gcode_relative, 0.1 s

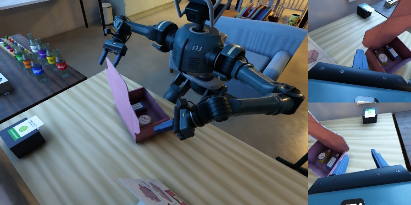R 466 -222 185, 78 25 -58, 32 -95 2, 68. L 579 241 184, 52 -64 -57, -78 -62 -2, 0. Base. Camera 870 500 671, -53 -51 -68, -71 71 2

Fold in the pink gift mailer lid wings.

T1 G91 G1 X25.1 Y-0.8 Z0.1
T2 G91 G1 X21.7 Y-13.8 Z0.0 A0.0 B0.5 C0.0 S0.0
